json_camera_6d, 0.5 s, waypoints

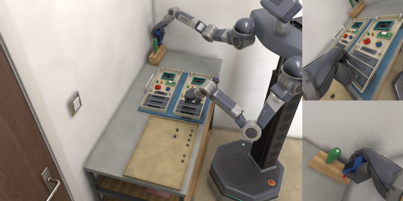R 55 -463 2126, 5 75 66, -95 -18 27, 35, tips 16 22 124, 27 71 126, 6 73 125, -12 72 122, -28 68 109. L 252 9 1684, 13 66 74, 64 51 -57, 6, tips 18 -32 107, 18 -62 108, 7 -44 74, -10 -40 66, -21 -39 59. Base. Camera 1228, -5 -75 -66
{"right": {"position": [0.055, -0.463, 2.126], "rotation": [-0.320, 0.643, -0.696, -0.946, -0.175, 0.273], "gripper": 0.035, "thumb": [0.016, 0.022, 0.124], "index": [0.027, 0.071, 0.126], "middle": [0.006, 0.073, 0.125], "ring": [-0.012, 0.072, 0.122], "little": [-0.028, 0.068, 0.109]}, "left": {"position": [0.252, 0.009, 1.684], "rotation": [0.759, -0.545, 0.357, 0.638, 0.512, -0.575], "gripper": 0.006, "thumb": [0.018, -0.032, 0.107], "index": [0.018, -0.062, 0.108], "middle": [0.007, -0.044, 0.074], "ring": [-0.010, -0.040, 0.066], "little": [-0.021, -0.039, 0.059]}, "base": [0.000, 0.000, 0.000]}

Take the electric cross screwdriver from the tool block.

{"right": {"position": [0.052, -0.505, 2.088], "rotation": [-0.320, 0.642, -0.697, -0.946, -0.176, 0.272], "gripper": 0.020, "thumb": [0.023, 0.074, 0.097], "index": [0.020, 0.040, 0.114], "middle": [0.005, 0.055, 0.119], "ring": [-0.012, 0.064, 0.120], "little": [-0.028, 0.068, 0.109]}, "left": {"position": [0.253, 0.009, 1.683], "rotation": [0.759, -0.545, 0.357, 0.638, 0.513, -0.575], "gripper": 0.006, "thumb": [0.018, -0.032, 0.107], "index": [0.018, -0.062, 0.108], "middle": [0.007, -0.044, 0.075], "ring": [-0.010, -0.040, 0.066], "little": [-0.021, -0.039, 0.059]}, "base": [0.000, 0.000, 0.000]}
